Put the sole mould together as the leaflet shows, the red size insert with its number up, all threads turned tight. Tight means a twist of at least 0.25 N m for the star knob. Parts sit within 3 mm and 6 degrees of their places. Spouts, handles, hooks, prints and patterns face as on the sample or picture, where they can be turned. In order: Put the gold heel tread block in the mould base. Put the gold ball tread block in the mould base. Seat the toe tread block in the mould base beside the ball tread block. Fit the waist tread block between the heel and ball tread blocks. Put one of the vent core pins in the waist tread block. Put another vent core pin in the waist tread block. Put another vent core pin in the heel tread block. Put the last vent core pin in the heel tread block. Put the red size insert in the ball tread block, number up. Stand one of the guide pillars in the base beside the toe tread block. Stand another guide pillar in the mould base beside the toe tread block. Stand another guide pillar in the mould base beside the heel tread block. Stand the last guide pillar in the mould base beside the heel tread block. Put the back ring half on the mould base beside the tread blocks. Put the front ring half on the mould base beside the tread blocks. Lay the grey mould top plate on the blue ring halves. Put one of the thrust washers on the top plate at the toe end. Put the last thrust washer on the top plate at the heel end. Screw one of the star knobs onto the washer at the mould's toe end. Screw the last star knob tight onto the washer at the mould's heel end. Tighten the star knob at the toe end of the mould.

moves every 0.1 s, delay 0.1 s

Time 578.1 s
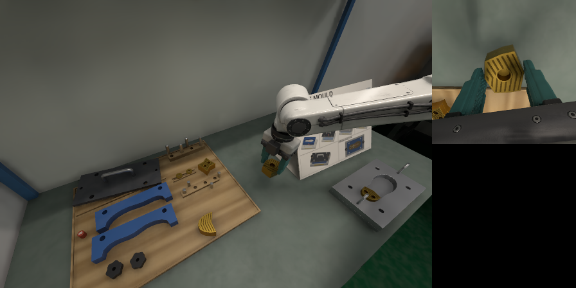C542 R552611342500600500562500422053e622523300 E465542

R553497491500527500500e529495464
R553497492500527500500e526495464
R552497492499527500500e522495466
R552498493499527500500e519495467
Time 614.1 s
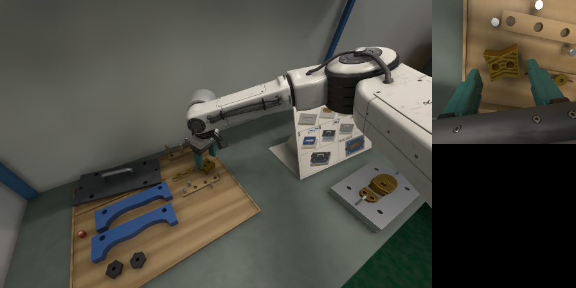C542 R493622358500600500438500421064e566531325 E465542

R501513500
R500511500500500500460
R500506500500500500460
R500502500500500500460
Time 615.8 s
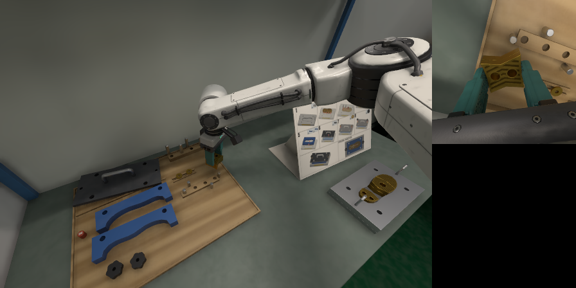C542 R503616356500600500454500411047e577526323 E465542

R550479489500474500500e546479482
R551482489500476500500e546482479
R553485489499478500500e543484477
R553488489499481500500e543487474
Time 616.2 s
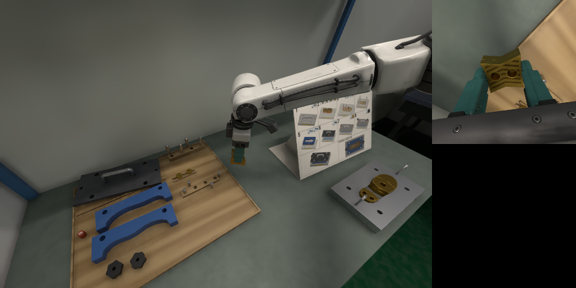C542 R525607351500600501490501400047e597517315 E465542

R553490489500483500500e540488472
R553492489500485500500e538488470
R553494488500487499500e535490469
R553496488500489499500e534492467
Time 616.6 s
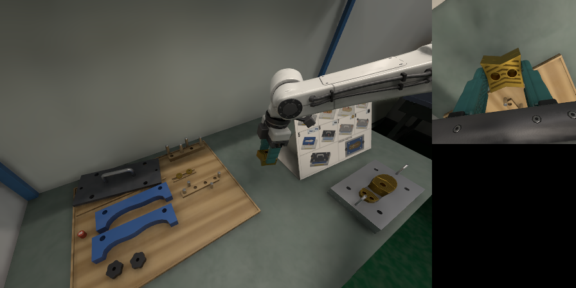C542 R548603347499600500516500401047e615512303 E465542

R553497489500491500500e532493465
R554498489500491500500e530495464
R554499488500492500500e527496464
R553501488500492500500e524495464
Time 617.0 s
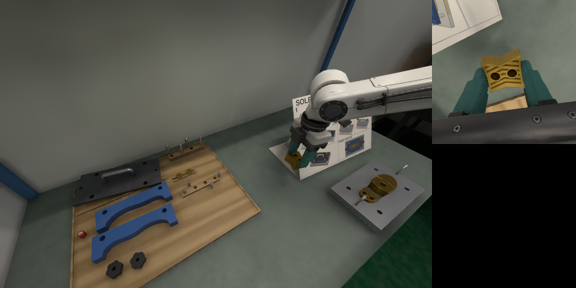C542 R571602342500600500531500405047e629509288 E465542

R553502489500493500500e521497465
R553504489500494500500e519500466
R553506489500494500500e517501467
R552509489500495499500e514503471
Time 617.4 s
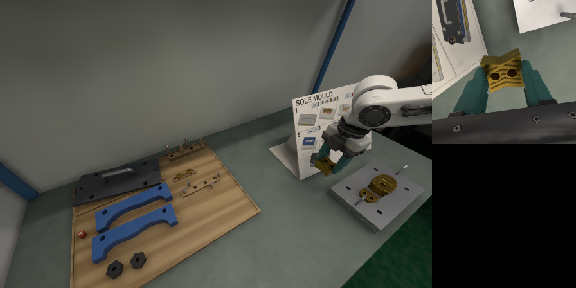C542 R596604336499600500542500409047e641509269 E465542

R552511489500496499500e512505473
R552512488e511508475
R551513489500498500500e510509477
R547514490e508510481
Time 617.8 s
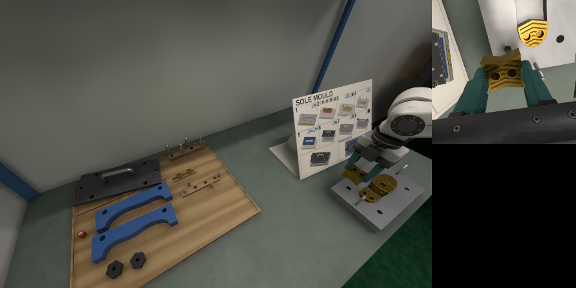C542 R619610331500600500547500412047e646512258 E465542

R540513492500499500500e506510485
R529509493e504507490
R518505496e502504495
R508502498e501502498
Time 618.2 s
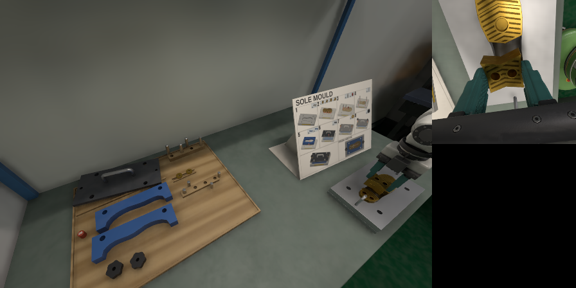C542 R633615328500600500548500412047e648515254 E465542

hold
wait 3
R500498500
R500499500
R500501500500502500500
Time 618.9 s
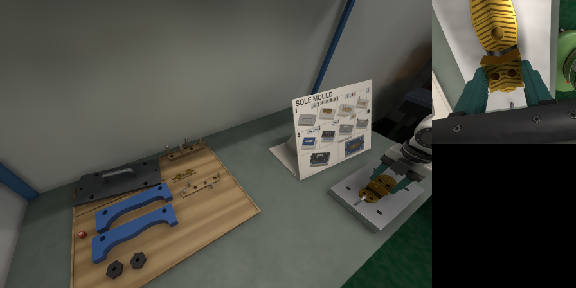C542 R635616328500600500548500412047e648516253 E465542

R500503500500503500500
R499504500
R499504500500501500500
R500504500
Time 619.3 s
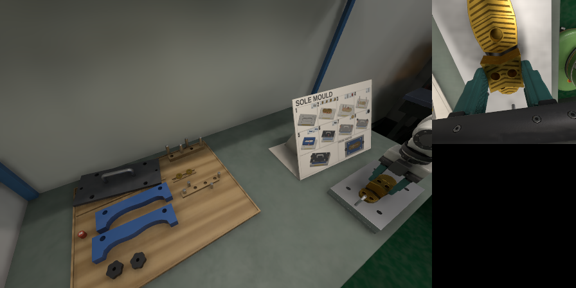C542 R635618328500600500546500411047e648518254 E465542

R500506500
R500509500
R500511500
R500511500
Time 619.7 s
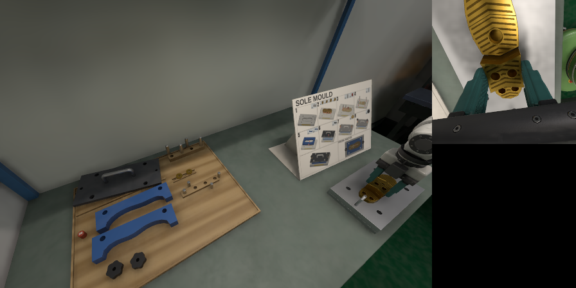C542 R635621328500600500545500411047e648520254 E465542

R500509500
R500507500
R500504500e499501504
hold
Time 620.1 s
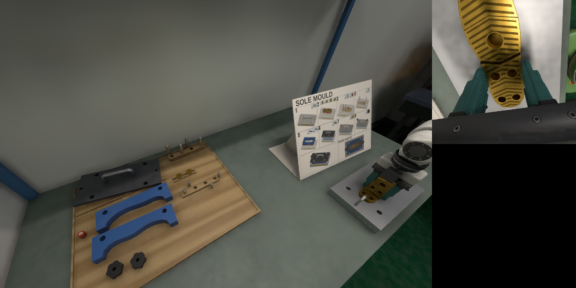C542 R635626328500600500545500411047e649524255 E465542

hold
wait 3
R499499499
hold
hold
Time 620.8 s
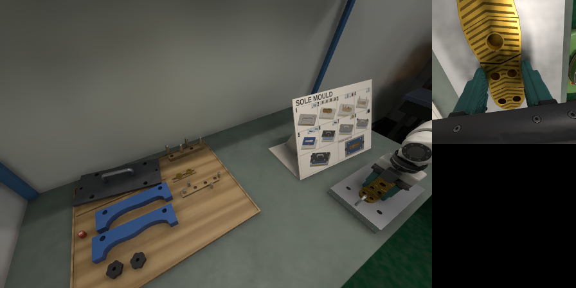C542 R635626328500600500545500411047e648523256 E465542

hold
R500501500500500500511
hold
hold
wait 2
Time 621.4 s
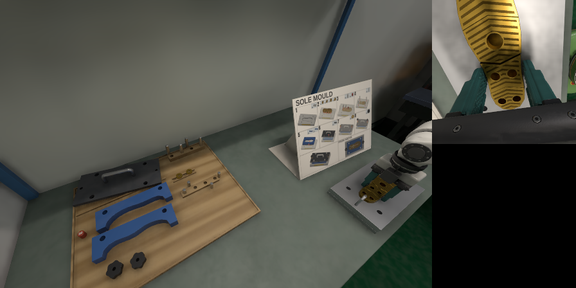C542 R635627328500600500545500411057e648523255 E465542

hold
R499495500500500500469
R498487500
R491482502
R479480506
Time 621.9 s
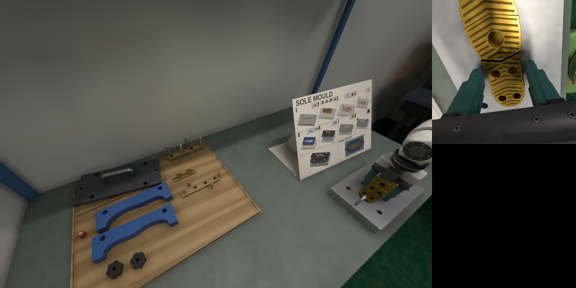C542 R635624328500600500545500411058e648522255 E465542

R464480512
R452483516e490489526
R444487517500501500500e488491531
R441490515500502500500e486494533
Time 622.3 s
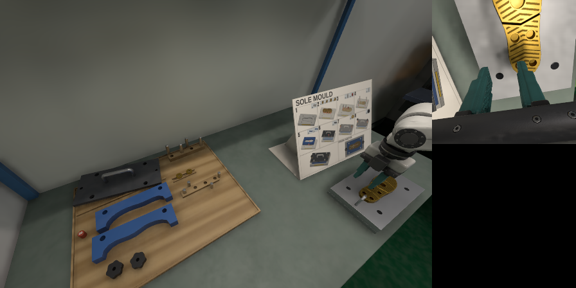C542 R621616333500600500545500411032e646517261 E465542

R440491512500503500500
R439491508500505500500
R439491504500507500500
R439491501500508501500
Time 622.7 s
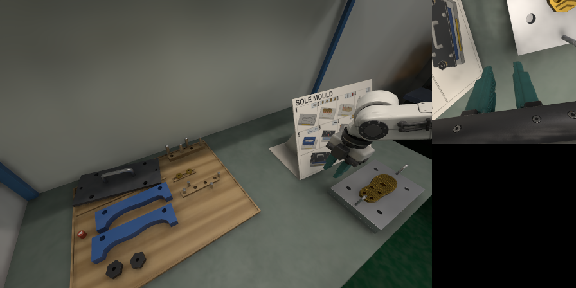C542 R595612338501600500541500409027e640515275 E465542

R439492498500509501500e479500532
R439492496500510500500e476498533
R438494495500512500500e473500534
R438495495500514500500e469504535
